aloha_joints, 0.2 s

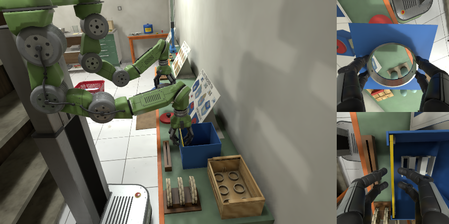R joints -19 -12 62 47 41 -120 53, 482 -55 102, 0 0 -100, 99 13 0, 22, tips 18 -19 146, 18 18 146, -18 19 146, -18 -19 146. L joints 34 -21 57 81 105 164 49, 375 399 183, 0 0 -100, -93 37 0, 96, tips 19 55 147, 18 -57 148, -18 -57 148, -18 55 148. Torso joints 808. Base. Camera 504 -793 699, -9 86 -51, 100 6 -6
[0.601, -0.361, 1.003, 1.420, 1.839, 2.870, 0.860, 0.76, 0.019, 0.055, 0.147, 0.018, -0.057, 0.148, -0.018, -0.057, 0.148, -0.018, 0.055, 0.148, -0.338, -0.210, 1.086, 0.827, 0.722, -2.101, 0.924, 0.17, 0.018, -0.019, 0.146, 0.018, 0.018, 0.146, -0.018, 0.019, 0.146, -0.018, -0.019, 0.146, 0.808, 0.000, 0.000, 0.000]

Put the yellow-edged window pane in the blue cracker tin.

[0.601, -0.363, 1.005, 1.419, 1.838, 2.871, 0.859, 0.64, 0.018, 0.023, 0.144, 0.020, -0.010, 0.142, -0.016, -0.011, 0.142, -0.016, 0.012, 0.143, -0.337, -0.211, 1.086, 0.827, 0.722, -2.102, 0.924, 0.18, 0.018, -0.020, 0.146, 0.018, 0.019, 0.146, -0.018, 0.019, 0.146, -0.018, -0.020, 0.146, 0.808, 0.000, 0.000, 0.000]
